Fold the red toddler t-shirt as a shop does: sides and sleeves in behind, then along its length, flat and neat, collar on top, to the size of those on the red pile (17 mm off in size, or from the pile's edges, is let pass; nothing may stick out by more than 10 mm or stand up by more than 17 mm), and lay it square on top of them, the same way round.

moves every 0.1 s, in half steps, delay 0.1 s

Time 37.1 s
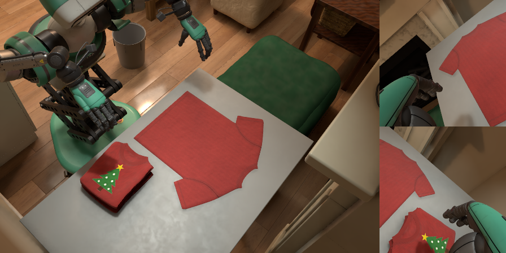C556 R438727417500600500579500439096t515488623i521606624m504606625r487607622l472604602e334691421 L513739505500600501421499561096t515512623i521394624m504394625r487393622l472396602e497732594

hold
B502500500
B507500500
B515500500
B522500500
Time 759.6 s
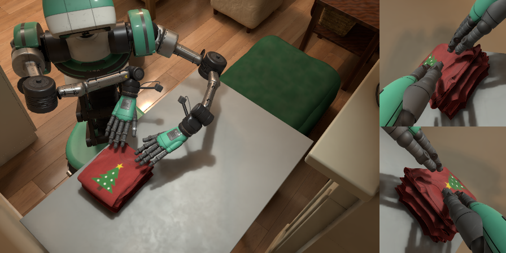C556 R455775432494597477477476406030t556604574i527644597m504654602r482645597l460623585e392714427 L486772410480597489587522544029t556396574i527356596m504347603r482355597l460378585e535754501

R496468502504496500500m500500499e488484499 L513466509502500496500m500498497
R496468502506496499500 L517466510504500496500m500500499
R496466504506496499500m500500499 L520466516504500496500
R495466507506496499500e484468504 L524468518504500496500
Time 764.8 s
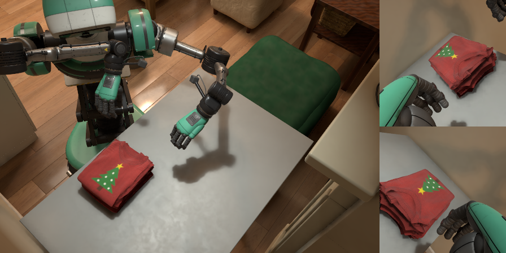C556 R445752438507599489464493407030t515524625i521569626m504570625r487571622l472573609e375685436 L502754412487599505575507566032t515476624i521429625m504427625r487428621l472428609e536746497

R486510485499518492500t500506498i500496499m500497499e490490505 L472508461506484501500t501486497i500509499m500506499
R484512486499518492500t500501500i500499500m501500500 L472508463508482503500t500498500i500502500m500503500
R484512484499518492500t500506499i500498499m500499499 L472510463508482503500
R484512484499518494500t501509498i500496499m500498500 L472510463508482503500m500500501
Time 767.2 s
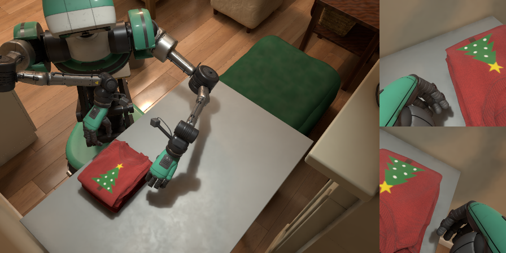C556 R433774422517597485434500425028t515525624i521568625m504568626r487569622l472571609e368695428 L481774388479597514548498588028t515474624i521432625m504431626r487431621l472429609e525752479

R504500498 L496500502
R506500497 L494500505
L495500507
R506500499 L495500507
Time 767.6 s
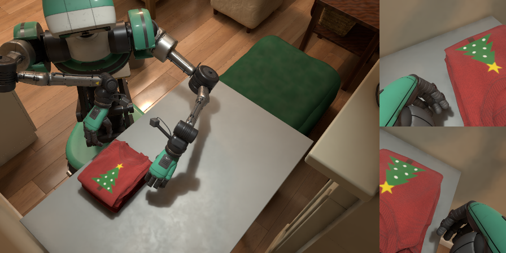C556 R434774421517597485434500425028t515525624i521568625m504568626r487569622l472571609e368695428 L480774389479597514548498588028t515474624i521432625m504431626r487431621l472429609e525752479

R506500497 L494500505
R506500495 L494500505500500502500
R506500495 L495500507
R508500495 L493498507
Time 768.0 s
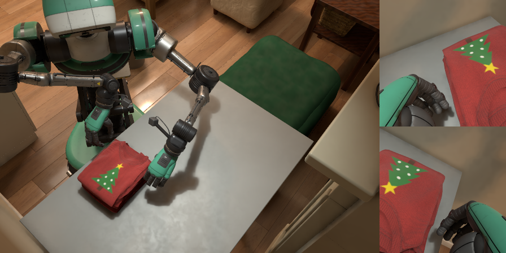C556 R435774421517597485434500425028t515525624i521568625m504568626r487569622l472571609e369695428 L479774390478596514548498588028t515474624i521432625m504431626r487431621l472429609e526753480

R508500497 L493498507
R506500495 L492500505
R506500495 L494500505
R506500495 L492500505
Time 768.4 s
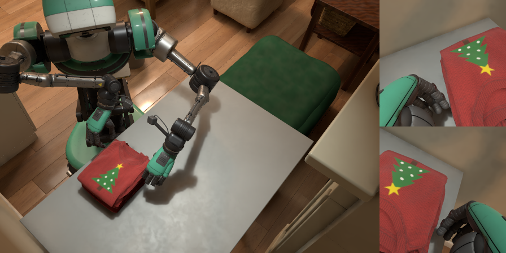C556 R436774420517597485434500425028t515525624i521568625m504568626r487569622l472571609e370696428 L478774391478596514548498588028t515474624i521432625m504431626r487431621l472429609e526753480

R506498497 L493498507
R506498497 L495498507
R506498497 L496498504
R504500496 L496500502
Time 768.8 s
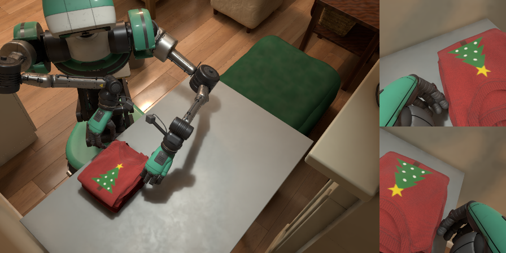C556 R438774419517597485434500425028t515525624i521568625m504568626r487569622l472571609e371696428 L476774392478596514548498588028t515474624i521432625m504431626r487431621l472429609e526753481

R504500496 L494500503
hold
Rt501501500
hold
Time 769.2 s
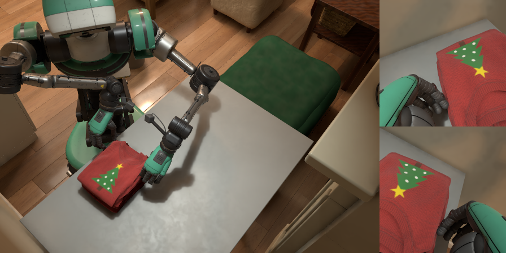C556 R438774418517597485434500425028t514525625i521568625m504568626r487569622l472571609e371696428 L476774392478596514548498588028t515474624i521432625m504431626r487431621l472429609e526753481

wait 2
R498498502 L502498500
R496498502 L504498500
R494498503 L506498499500500498500
R494498505 L506498497
R494498505 L506498497
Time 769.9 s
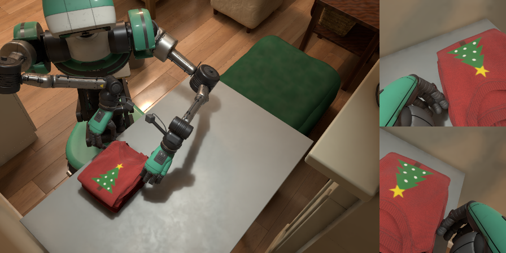C556 R438774419517597485434500425028t515525625i521568625m504568626r487569622l472571609e371696428 L476774392478597514548498588028t515474624i521432625m504431626r487431621l472429609e526753481

R494498505 L506498495
R494498505 L506498495
R495498507 L506498495
R493498507500502502500 L506498495
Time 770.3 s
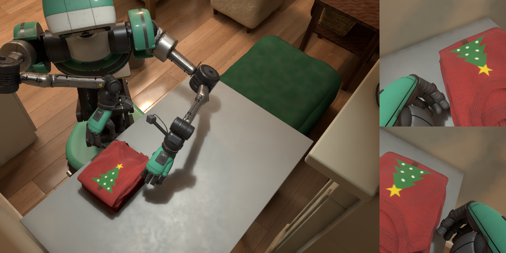C556 R437774420517597485434500425028t515525625i521568625m504568626r487569622l472571609e370696428 L478774391479597514548498588028t515474624i521432625m504431626r487431621l472429609e526753480

R493498507 L506498495
R494500505500500500500 L506500495
R494500505 L506500495
R494500505 L506498495
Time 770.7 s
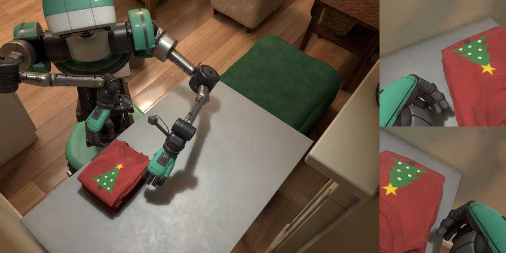C556 R435774421517597485434500425028t515525625i521568625m504568626r487569622l472571609e369695428 L479774390479597514548498588028t515474624i521432625m504431626r487431621l472429609e525753480

R494498505 L506498497
R494498505 L506498497
L504500498
R496500502
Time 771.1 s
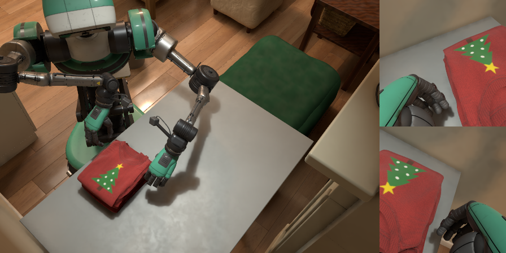C556 R434773422517597485434500425028t515525625i521568625m504568626r487569622l472571609e368695428 L480774389479597514548498588028t515474624i521432625m504431626r487431621l472429609e525753479

R498500502
L500498500
hold
hold
hold
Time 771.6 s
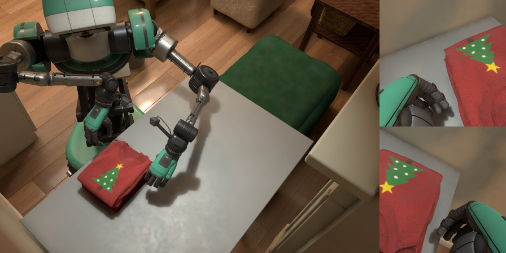C556 R434773422517597485433500425028t515525625i521568625m504568626r487569622l472571609e368695428 L480774389479597514548498588028t515474624i521432625m504431626r487431621l472429609e525752479

L500500500502500502500t500506500i500495500m500495500r500495500l500494500
L498500498t500507500i500493500m500493500r500494500l500493500
L498500498502500502500
L498500498502500502500
L500500498502500504500
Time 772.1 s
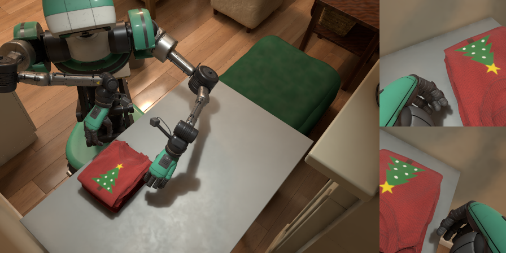C556 R434774422517597485433500425028t515525625i521568625m504568626r487569622l472571609e368695428 L480774389477596516548497588041t515481624i521425625m504425626r487425621l472423609e525753478

L498500498502500504500
L498500498502500504500
L496500498502500504500
L496500498502500504500
